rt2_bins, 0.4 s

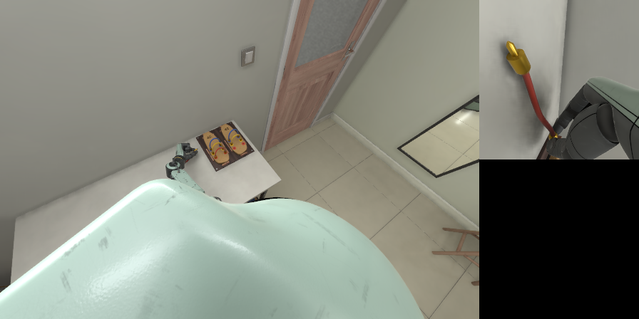R 295 645 855, 82 -2 -57, 2 100 0, 1, tips 20 41 149, 22 69 151, 8 52 77, -14 50 69. Base. Head 43 60. Camera 79 45 1721, 37 34 -87, 68 -74 0

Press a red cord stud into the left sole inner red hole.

0 123 131 139 128 128 128 255 128 129 127 128 128 128 128 129 128 128 128 127 128 128 128 128 128
